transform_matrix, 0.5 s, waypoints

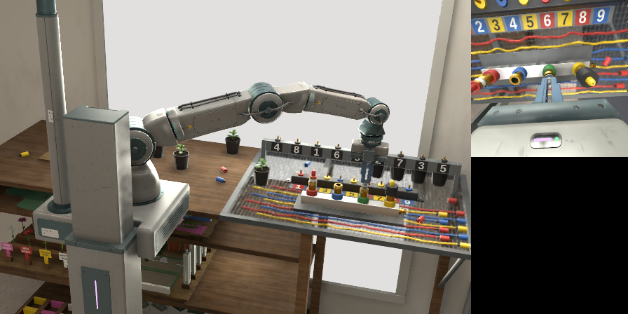R 394 -634 124, -1 0 -100, 1 -100 0, 7. Base. Camera -1425 -669 962, 89 22 -40, 26 -97 3
matrix: 1.000 0.012 -0.014 0.394 0.012 -1.000 0.003 -0.634 -0.014 -0.003 -1.000 0.124; gripper: 0.007
base: 0.000 0.000 0.000

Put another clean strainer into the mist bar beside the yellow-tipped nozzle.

matrix: 1.000 0.012 -0.013 0.394 0.012 -1.000 0.003 -0.634 -0.013 -0.003 -1.000 0.116; gripper: 0.000
base: 0.000 0.000 0.001
